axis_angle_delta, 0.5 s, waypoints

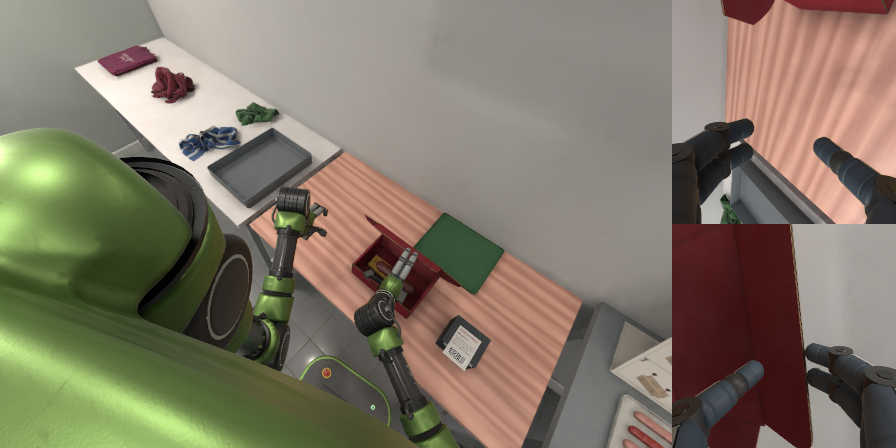R 502 44 286, 100 -3 3, -3 -2 100, 35, tips 0 -26 145, 12 26 147, -12 26 146. L 484 366 247, 66 2 -75, -75 3 -66, 50, tips 0 34 146, 12 -33 147, -12 -33 147. Base. Camera 92 40 1005, 46 29 -84, 54 -84 0

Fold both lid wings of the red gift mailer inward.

right position: -1.9 -8.1 -4.3; rotation: 0.60 0.75 0.26 22.9; gripper: 3.5; thumb: 0.0 -0.1 0.0; index: 0.0 -0.1 0.0; middle: 0.0 -0.1 0.0
left position: 3.7 -2.4 -2.1; rotation: -1.00 0.00 -0.05 17.5; gripper: 2.6; thumb: 0.0 -1.5 -0.2; index: 0.0 1.3 -0.1; middle: 0.0 1.3 -0.1
base: 0.0 0.0 0.0
